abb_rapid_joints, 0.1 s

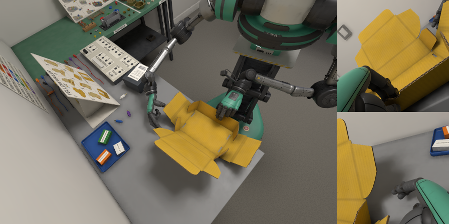R joints 13 46 -8 86 99 -49 13, 531 -272 852, 3 87 -50, 98 -12 -14, 96, tips 15 -8 124, 24 102 125, 6 102 125, -10 40 66, -21 39 59. L joints 22 21 -72 119 -38 -79 69, 390 -50 836, 46 -3 -89, -88 11 -46, 0, tips 14 -43 124, 24 -55 125, 5 -55 125, -10 -42 56, -22 -41 51. Torso joints 266. Base. Camera 786 -1 1559, -36 -34 -87, -52 84 -12
T_ROB_R: MoveAbsJ [12.6,46.2,-8.3,85.7,98.8,-48.6,13.1], vmax, fine, tool0;
T_ROB_R: g_MoveTo 95.6;
T_ROB_R: Set_thumb [14.5,-8.3,123.9];
T_ROB_R: Set_index [23.8,102.3,125.2];
T_ROB_R: Set_middle [6.0,102.3,125.1];
T_ROB_R: Set_ring [-10.0,39.8,65.8];
T_ROB_R: Set_little [-21.0,38.7,59.1];
T_ROB_L: MoveAbsJ [22.0,20.8,-72.1,118.6,-38.2,-79.2,68.8], vmax, fine, tool0;
T_ROB_L: g_MoveTo 0.0;
T_ROB_L: Set_thumb [14.3,-42.9,123.5];
T_ROB_L: Set_index [23.6,-54.6,125.2];
T_ROB_L: Set_middle [4.9,-54.9,125.0];
T_ROB_L: Set_ring [-10.0,-41.9,56.3];
T_ROB_L: Set_little [-21.8,-41.5,51.1];
Set_torso [265.9];
Set_base [0.0,0.0,0.0];

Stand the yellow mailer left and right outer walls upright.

T_ROB_R: MoveAbsJ [17.3,45.7,-12.1,83.7,98.6,-52.8,19.1], vmax, fine, tool0;
T_ROB_R: g_MoveTo 95.4;
T_ROB_R: Set_thumb [14.7,-8.3,123.9];
T_ROB_R: Set_index [23.9,102.0,125.0];
T_ROB_R: Set_middle [6.0,102.1,125.1];
T_ROB_R: Set_ring [-10.0,40.0,65.2];
T_ROB_R: Set_little [-21.4,38.0,58.4];
T_ROB_L: g_MoveTo 0.1;
T_ROB_L: Set_thumb [19.9,-73.9,106.4];
T_ROB_L: Set_index [20.0,-38.5,117.7];
T_ROB_L: Set_middle [4.9,-38.9,115.0];
T_ROB_L: Set_ring [-10.1,-42.1,56.1];
T_ROB_L: Set_little [-21.1,-40.7,51.9];
Set_base [0.1,-0.1,0.0];
